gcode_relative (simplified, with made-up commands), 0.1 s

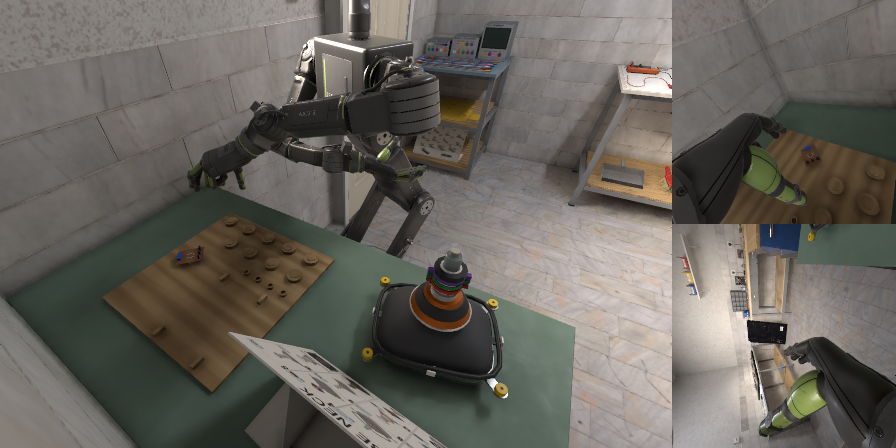R 16 256 244, -93 11 34, -12 80 -59, 96, tips 15 -12 123, 21 106 124, 4 106 125, -13 107 122, -28 104 102. L 529 132 254, 15 -31 -94, -95 23 -23, 90, tips 14 6 125, 24 -99 126, 7 -99 125, -10 -40 66, -21 -39 60. Base. Camera 629 858 650, -40 -68 -62, -85 53 -3

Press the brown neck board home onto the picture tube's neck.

T2 G91 G1 X19.2 Y-9.1 Z-19.6 A2.8 B1.3 C-0.1 S89.8
